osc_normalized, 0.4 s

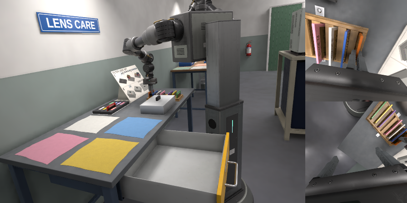R 463 -172 1124, 0 -1 -100, 1 100 -1, 110. L 538 120 895, 0 0 -100, 82 58 0, 5. Base. Camera -895 945 1288, 83 -48 -28, -52 -85 -10

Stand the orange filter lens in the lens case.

[0.000, 0.000, 0.000, 0.000, 0.000, 0.000, -1.00, -0.019, 0.162, 0.365, 0.000, 0.000, 0.000, 1.00, 0.000, 0.000, 0.000]
